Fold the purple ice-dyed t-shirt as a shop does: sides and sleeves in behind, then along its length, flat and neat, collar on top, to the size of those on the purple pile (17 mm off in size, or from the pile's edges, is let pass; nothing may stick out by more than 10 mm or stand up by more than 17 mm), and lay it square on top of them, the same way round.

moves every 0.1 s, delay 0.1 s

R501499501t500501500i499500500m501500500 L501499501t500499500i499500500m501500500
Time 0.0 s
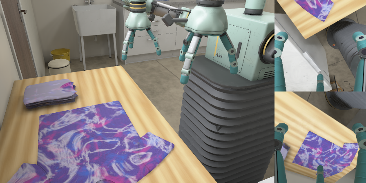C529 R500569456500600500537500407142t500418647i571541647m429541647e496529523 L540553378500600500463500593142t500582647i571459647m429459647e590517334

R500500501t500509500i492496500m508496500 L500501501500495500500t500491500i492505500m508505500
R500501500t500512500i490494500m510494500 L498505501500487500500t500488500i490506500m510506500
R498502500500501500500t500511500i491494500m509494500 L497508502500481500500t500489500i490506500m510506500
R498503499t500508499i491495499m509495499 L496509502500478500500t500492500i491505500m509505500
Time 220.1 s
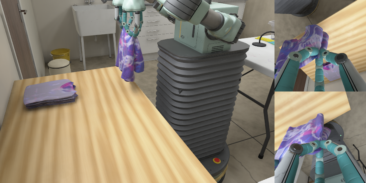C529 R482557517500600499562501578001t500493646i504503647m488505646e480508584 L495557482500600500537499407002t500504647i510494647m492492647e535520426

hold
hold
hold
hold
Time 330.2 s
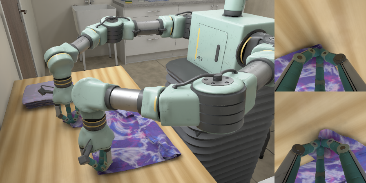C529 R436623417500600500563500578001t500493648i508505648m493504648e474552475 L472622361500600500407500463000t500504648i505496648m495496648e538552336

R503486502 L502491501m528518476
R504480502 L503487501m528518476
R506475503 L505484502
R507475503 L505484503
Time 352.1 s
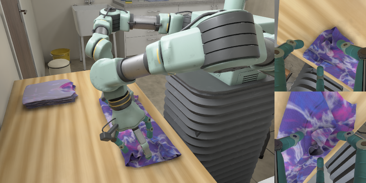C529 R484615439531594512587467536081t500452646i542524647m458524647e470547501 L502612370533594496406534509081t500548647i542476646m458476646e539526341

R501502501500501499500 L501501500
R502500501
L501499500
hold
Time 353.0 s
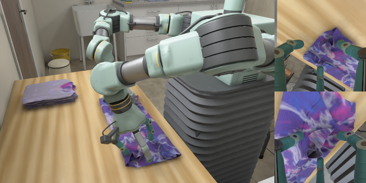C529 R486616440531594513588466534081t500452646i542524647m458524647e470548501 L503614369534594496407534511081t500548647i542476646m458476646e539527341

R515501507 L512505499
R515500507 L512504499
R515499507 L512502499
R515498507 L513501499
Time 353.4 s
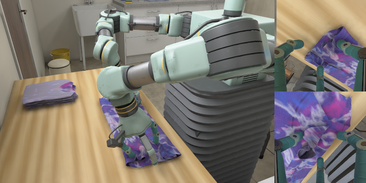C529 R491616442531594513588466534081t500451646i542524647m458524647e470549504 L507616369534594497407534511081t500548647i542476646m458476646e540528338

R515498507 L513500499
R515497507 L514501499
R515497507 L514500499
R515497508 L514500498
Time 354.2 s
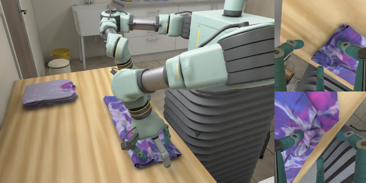C529 R501615447531594513588466534081t500451646i542524647m458524647e470550508 L516617367534594497407534510081t500548647i542476646m458476646e546529333

R515497508 L513498499
R515497508 L513498499
R515497508 L513497499
R514496507 L513495499
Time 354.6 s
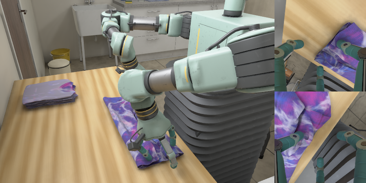C529 R506614449531594513588466534081t500451646i542524647m458524647e470550509 L520617367534594496407534511081t500548647i542476646m458476646e549530330

R511492505 L511491499
R508486503 L508486499
R503479501 L503479500
R499474500 L498474501
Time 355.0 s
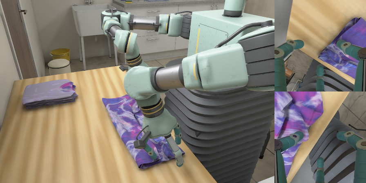C529 R509611451531594513588466534081t500451646i542524647m458524647e470550510 L523614366534594496407534510081t500548647i542476646m458476646e553528329

R492472498 L492472502
R487474496 L488474502
R489482496 L490482501
L495490501
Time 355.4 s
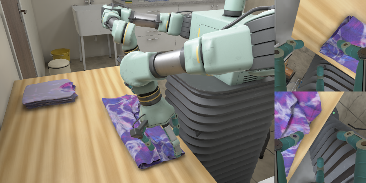C529 R506602450531594513588466534081t500451646i542524647m458524647e471544510 L521605367534594497407534511081t500548647i542476646m458476646e554523330

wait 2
L501499501
R501499501
hold
R496500499 L500501503
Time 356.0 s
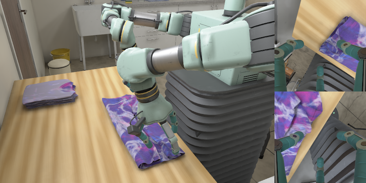C529 R505601449531594513588466534081t500451646i542524647m458524647e471542510 L520604367534594496407534511081t500548647i542476646m458476646e553522331

R489501497499499500500 L500505506
R483503494 L500508510
R480504494 L500510512
R480506493 L500510512
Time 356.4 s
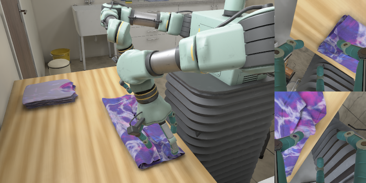C529 R501602448532594513587466535081t500451646i542524647m458524647e471542510 L519606369534594496407534510081t500548647i542476646m458476646e552523332

R480508493500500500500 L500510512
R482511494 L500510512
R483514495 L500510511
R486516496 L499511510
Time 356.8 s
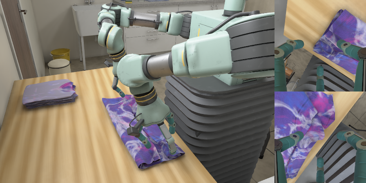C529 R494606445532594513587466535081t500451646i542524647m458524647e470543508 L519610373534594496407534511081t500548647i542476646m458476646e548525333

R489518496 L500512508
R493520497 L500513505
R497522499 L500514503
R499518500 L501512501
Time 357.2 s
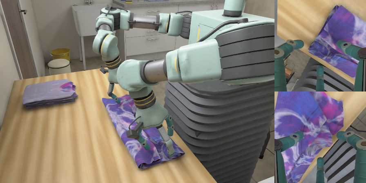C529 R490613444532594513587466535081t500451646i542524647m458524647e470547506 L519615375534594496407534510081t500548647i542476646m458476646e545528334

hold
R499502500 L500501500
R498499499 L497499499
R496499498 L495499498
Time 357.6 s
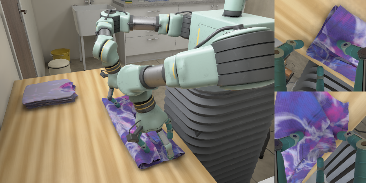C529 R490616444532594513587466535081t500451646i542524647m458524647e470549506 L518617375534594496407534511081t500548647i542476646m458476646e545531334

R494499498 L494499498
R493499498 L494499498
R493499498 L493499498
R494498498 L493499498
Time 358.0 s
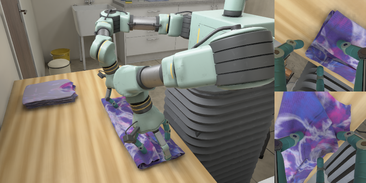C529 R487616443532594513587466535081t500451646i542524647m458524647e470549505 L516617374534594497407534510081t500548647i542476646m458476646e544531335

R494498498 L494499498
R494499498 L494498497
R494499498 L494498497
R494499498 L494499497
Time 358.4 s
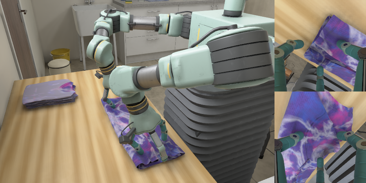C529 R485616442532594513587466535081t500451646i542524647m458524647e470549504 L513617373534594497407534510081t500548647i542476646m458476646e543531335

R494499497 L494499498
R494499497 L494499498
R494499497 L494498498
R495498499 L495499498
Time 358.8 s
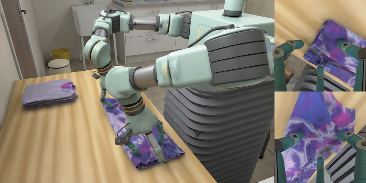C529 R482616441532594513587466535081t500451646i542524647m458524647e470549503 L511617372534594497407534510081t500548647i542476646m458476646e542531336

hold
hold
hold
R501501500 L501499501
R501503500500501500500
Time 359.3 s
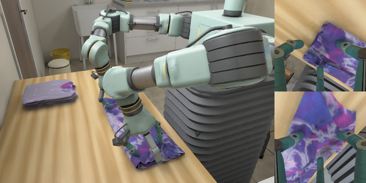C529 R481616441532594513587466535081t500451646i542524647m458524647e470548502 L510617372534594497407534510081t500548647i542476646m458476646e541531337

R499503499 L499500500
R497501499 L497500499
R495499498 L495499499
R495499498 L495499498
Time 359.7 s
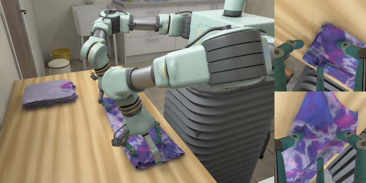C529 R480617440532594512587466535081t500451646i542524647m458524647e470549502 L509618371534594497407534510081t500548647i542476646m458476646e541531337

R495498498 L495498498
R496499498 L495499498
R496498498 L495499499
R495499499 L496499499
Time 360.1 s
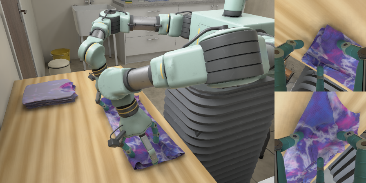C529 R478617439532594512587466535081t500451646i542524647m458524647e470549501 L507618371534594497407534510081t500548647i542476646m458476646e540531338

R495499499 L495499498
R496499499 L496499498
R498499499 L497499499
hold
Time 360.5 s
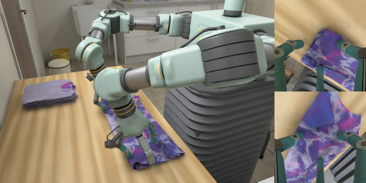C529 R476617438532594512587466535081t500451646i542524647m458524647e470549500 L505618370534594497407534510081t500548647i542476646m458476646e539532338

hold
hold
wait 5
R501494501 L501494501
R501488501 L501488501
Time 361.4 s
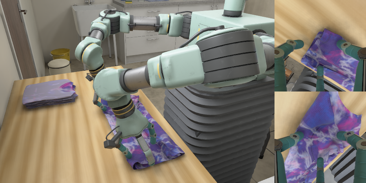C529 R476617438532594512587466535081t500451646i542524647m458524647e470549499 L504618370534594496407534511081t500548647i542476646m458476646e539532338

R501481500 L501481501
R501477500 L501477500499500501500
R501479499499500502500 L500479500499498503500
R502482499498500505500 L497483500499496505500
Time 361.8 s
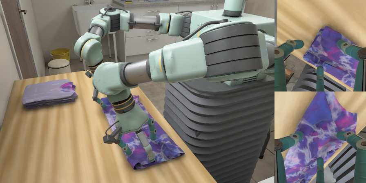C529 R476612438532594512587466535081t500451646i542524647m458524647e470545500 L504613370534594496407534510081t500548647i542476646m458476646e540529339

R503485498497500507500 L495486500500493507500
R503484498497500509500 L494485499500492509500
R504483497497500510500 L493483499500491510500
R504481497496500511500 L493482499499490511500
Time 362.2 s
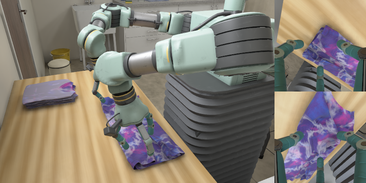C529 R476607438525596510590473535081t500451646i542524647m458524647e471541501 L503607370527596498404527504081t500548647i542476646m458476646e544526337

R504480497496500511500 L493482500499490512500
R503480498496500510500 L492481500499490512500
R503481498496500510500 L492482500500490511500
R503483497496500509500 L493483500500491510500
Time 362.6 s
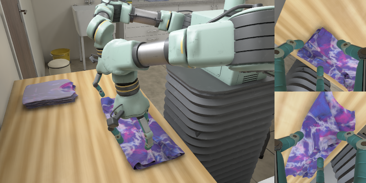C529 R477601436512599505592487536081t500451646i542524647m458524647e471536503 L499602369513599499401513492081t500548647i542476646m458476646e549523334

R503484497496500509500 L494485500500492509500
R503487498497500507500 L495487500499493508500
R502491499
hold
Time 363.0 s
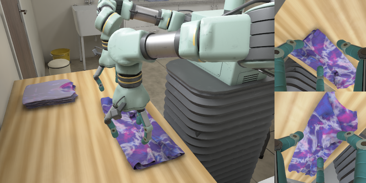C529 R477595435501600500593499537081t500451646i542524647m458524647e472532505 L496596369502600500402502482081t500548647i542476646m458476646e553521332

hold
R501499501
hold
hold
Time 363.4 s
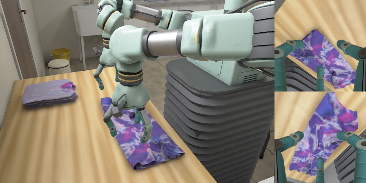C529 R477594435500600500593500537081t500451646i542524647m458524647e473532505 L496596369500600499402500480081t500548647i542476646m458476646e553521331

hold
R512498511501500498500 L501498501
R523498520503500494500
R531499528503500492500
R532502529503500491500
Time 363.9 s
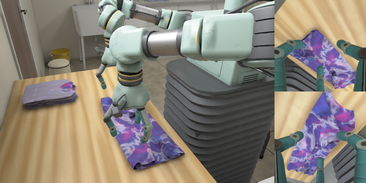C529 R481594438503600501593497537081t500451646i542524647m458524647e473532507 L496596369500600499402500480081t500548647i542476646m458476646e553521331

R532505529503500491500
R531509527504500491500
R529511526504500491500
R528514524503499492500
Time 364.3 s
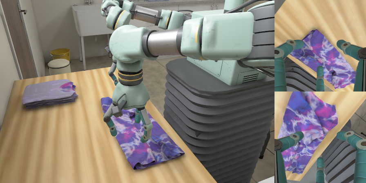C529 R492596448513599505592486536081t500451646i542524647m458524647e472535514 L496596369500600499402500480081t500548647i542476646m458476646e553521332

R526516523503500493500
R525518522503500493500
R522519520503500494500
R520519518502500494500
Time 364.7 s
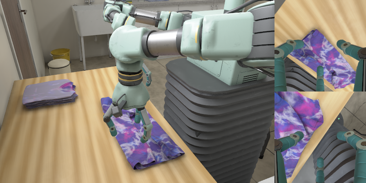C529 R501602456522597509590476536081t500451646i542524647m458524647e472540519 L496596369500600499402500480081t500548647i542476646m458476646e553521332

R518518515502500495500
R516518514502500495500
R513517511
R511515509501500497500
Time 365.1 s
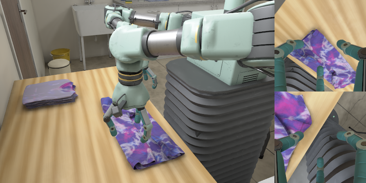C529 R508608462529595512588469535081t500451646i542524647m458524647e472547522 L496596369500600499402500480081t500548647i542476646m458476646e553521332

R508512506
R506510505
R503511503
R501512501
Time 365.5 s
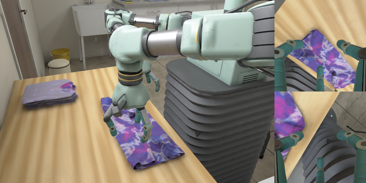C529 R511614464531594513588466535081t500451646i542524647m458524647e472551524 L496596369500600499402500480081t500548647i542476646m458476646e553521332

R498509500
R496505499
R494501499
R493500499
